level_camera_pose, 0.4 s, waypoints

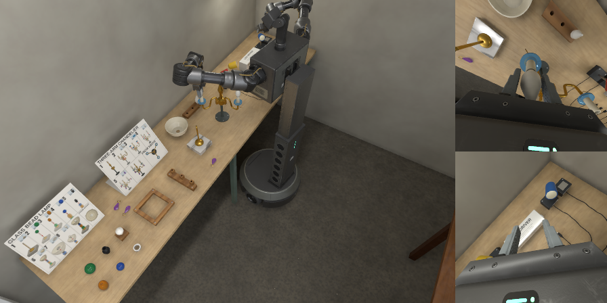R 218 1424 2244, -23 77 59, 94 1 35, 46. L -235 1445 1561, 4 100 2, 21 -3 98, 42. Base. Camera 1752, -3 80 59, 100 4 0
R554856811477577559594501535046 L441861640504600502521497598042 B500500500

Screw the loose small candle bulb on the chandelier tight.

L441861640504600502521497598036
